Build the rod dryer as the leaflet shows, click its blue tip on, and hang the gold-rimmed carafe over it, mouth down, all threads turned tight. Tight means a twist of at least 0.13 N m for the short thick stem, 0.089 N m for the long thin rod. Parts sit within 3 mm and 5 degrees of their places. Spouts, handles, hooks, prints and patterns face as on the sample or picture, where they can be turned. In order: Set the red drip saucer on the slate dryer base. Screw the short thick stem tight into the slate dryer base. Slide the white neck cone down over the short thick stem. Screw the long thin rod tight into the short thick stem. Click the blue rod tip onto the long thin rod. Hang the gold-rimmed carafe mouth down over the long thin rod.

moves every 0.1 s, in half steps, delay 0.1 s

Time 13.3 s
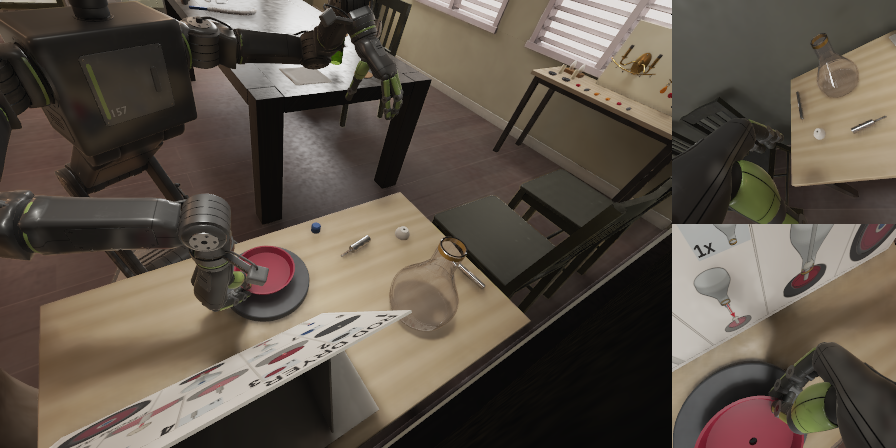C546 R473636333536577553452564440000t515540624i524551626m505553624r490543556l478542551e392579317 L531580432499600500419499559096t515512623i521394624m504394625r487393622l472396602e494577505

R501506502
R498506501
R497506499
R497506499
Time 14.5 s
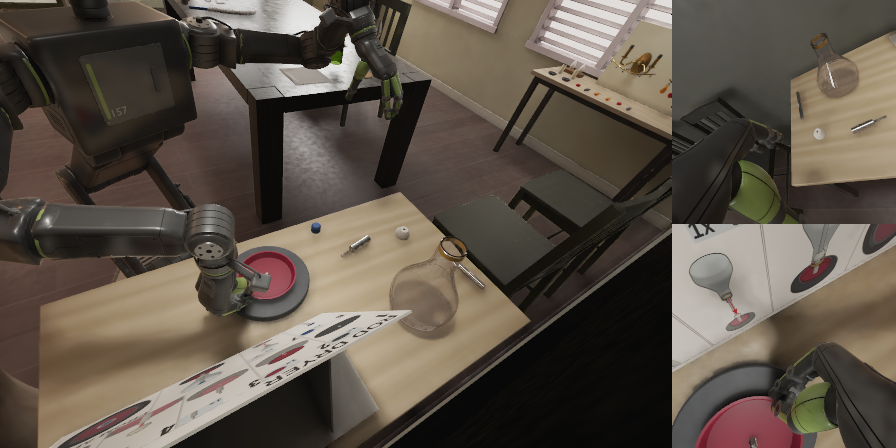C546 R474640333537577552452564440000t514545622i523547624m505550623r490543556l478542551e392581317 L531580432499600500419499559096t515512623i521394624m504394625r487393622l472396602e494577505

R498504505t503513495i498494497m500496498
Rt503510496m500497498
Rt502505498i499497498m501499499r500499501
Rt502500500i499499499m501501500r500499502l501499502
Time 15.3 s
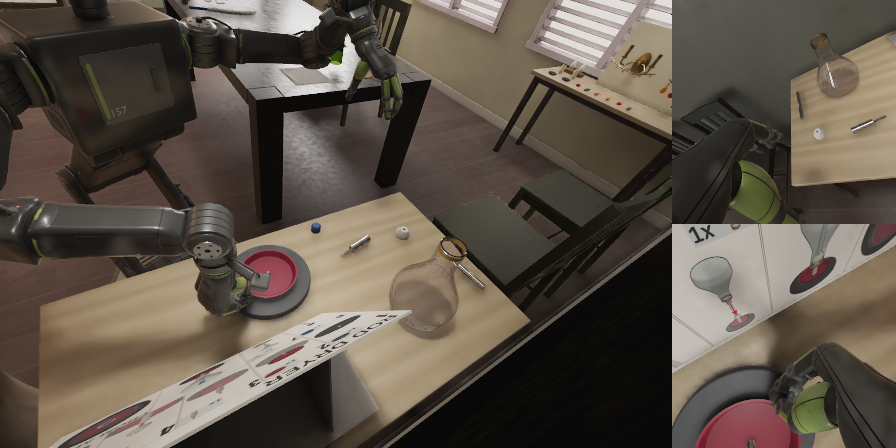C546 R474640333537577553452564440000t514544622i523549625m506552624r490541560l478540555e392581317 L531580432499600500419499559096t515512623i521394624m504394625r487393622l472396602e494577505

Ri499497500l500500501
hold
hold
hold
Rt501499501i500499499m500501501
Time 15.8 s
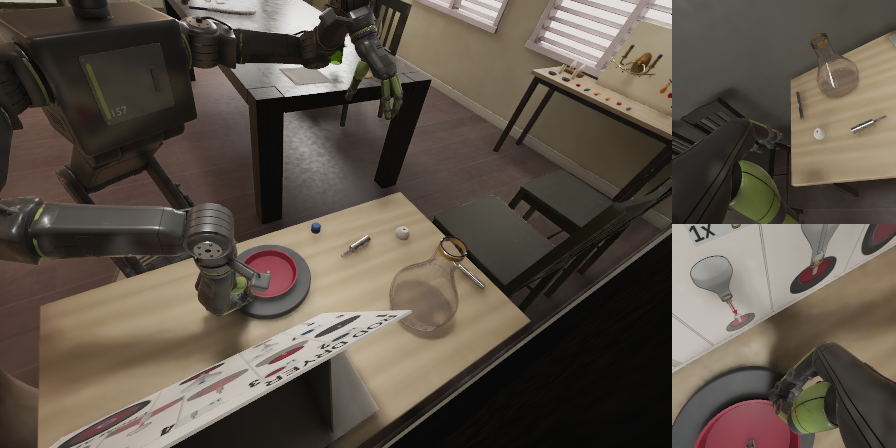C546 R474640333537577553452564440000t514543622i523549625m506552624r490541561l478540555e392581317 L531580432499600500419499559096t515512623i521394624m504394625r487393622l472396602e494577505

Rr500500499
Rt501497501i501505501m500503501r499500500
R497500503t501492501i502510502m500506501r500500502l500500502
R497498503t501488501i501513501m500510501l501499503
R497496503t501488501i501515501r500500502
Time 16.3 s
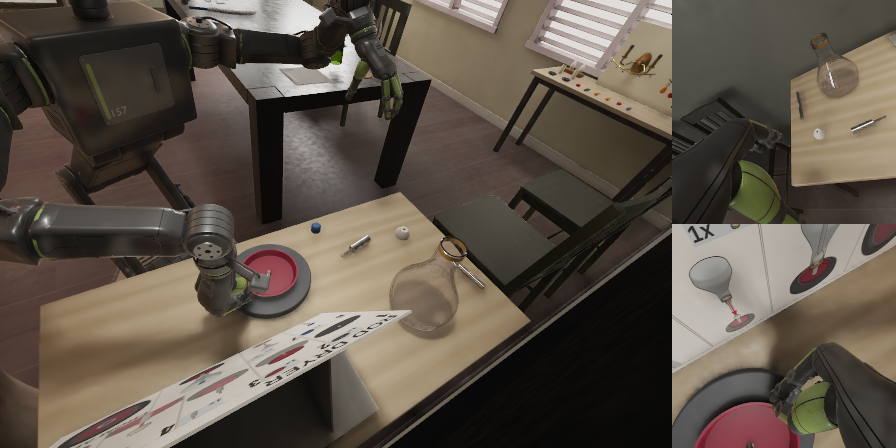C546 R474640333536577553452564440000t514539623i524551626m506557625r490541562l478540557e392581317 L531580432499600500419499559096t515512623i521394624m504394625r487393622l472396602e494577505

R498492501m500505500r500500502l501499502
R497490499i500506499m500503500r500500502
R497492499t501500500r500500502l500500501
hold
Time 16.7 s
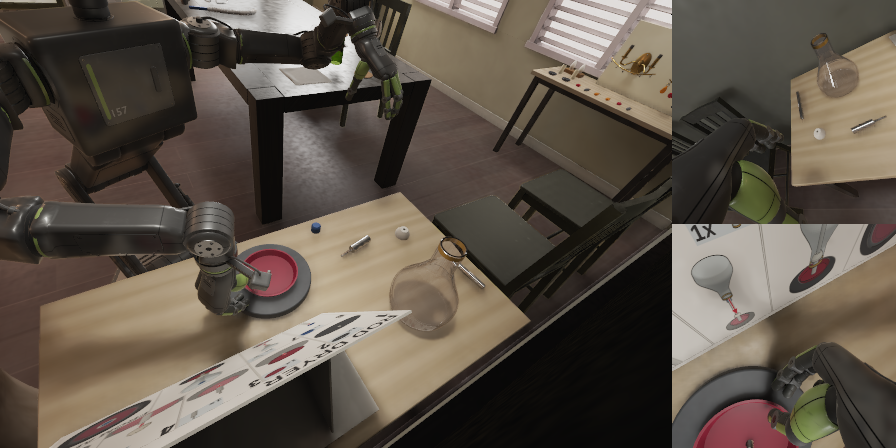C546 R474639334536577553452564440020t515529624i524564626m506564625r490541565l479539559e392580317 L531580432499600500419499559096t515512623i521394624m504394625r487393622l472396602e494577505

R497496499
hold
hold
hold
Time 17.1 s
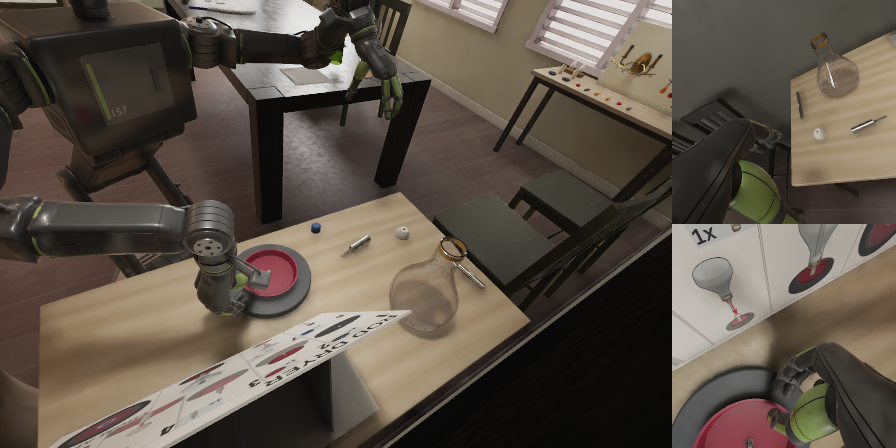C546 R474639334536577553452564440020t515530624i524564625m506564625r490541566l479539559e392580317 L531580432499600500419499559096t515512623i521394624m504394625r487393622l472396602e494577505

R493478494r500499500
R489456490
R487444486
R487446486
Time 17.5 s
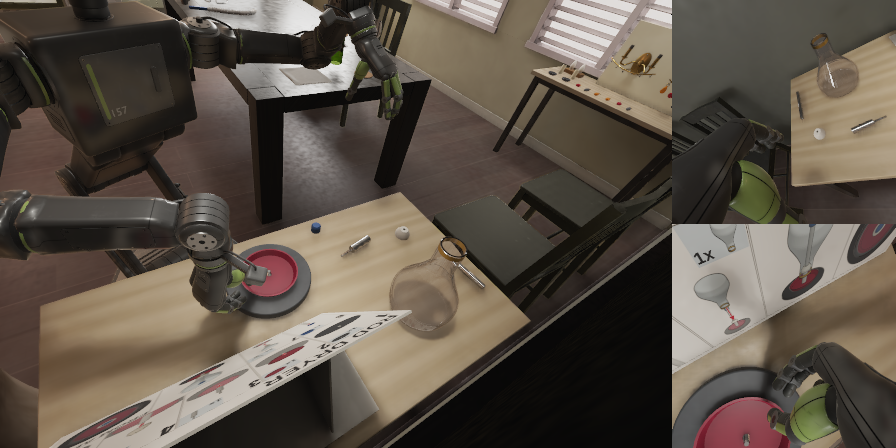C546 R472631332536577553452564440020t515530624i524564625m506564625r490540566l479539559e391577316 L531580432499600500419499559096t515512623i521394624m504394625r487393622l472396602e494577505

R490466491
hold
hold
hold
hold
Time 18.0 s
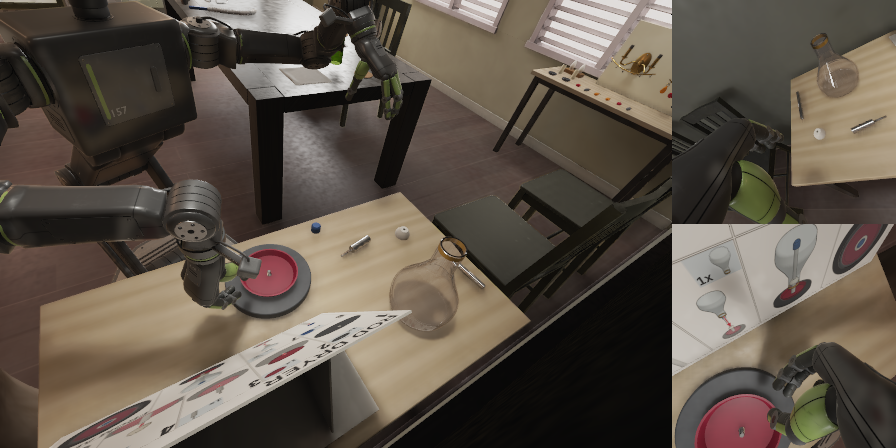C546 R471627331536577553452564440020t515530624i524564625m506564625r490540566l479539559e390575315 L531580432499600500419499559096t515512623i521394624m504394625r487393622l472396602e494577505

R498498501
R498488501e505492502 L496488500e501492497
R497474499e503476501 L497472499e501476497
R497458499500500500500e503460501 L497458499e500460500
R497448499e503452501 L497448499e501452497
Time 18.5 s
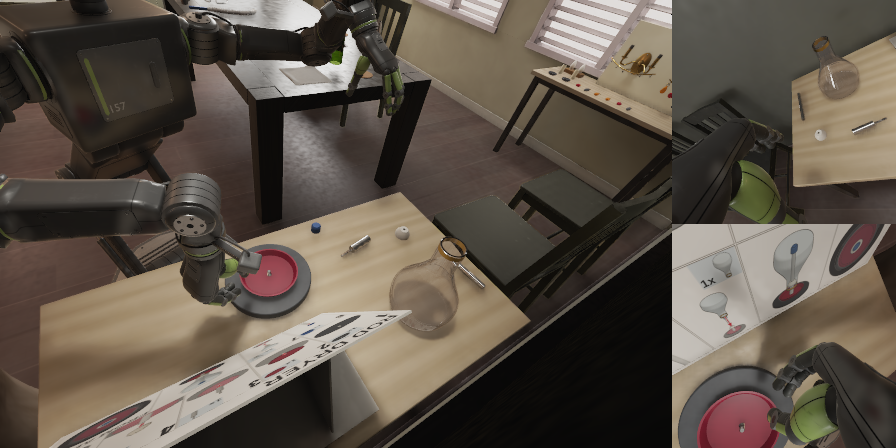C546 R471624331536577553452564440020t515530624i524564625m506564625r490540566l479539559e390573315 L531576432499600500419499559096t515512623i521394624m504394625r487393622l472396602e494574504

R498440501e503448501 L496440502e502450495
R498444501e503450501 L496442502e502452495
R496450502e503454501 L497450499e501454497
R496454500e503456501 L497454499e501454497
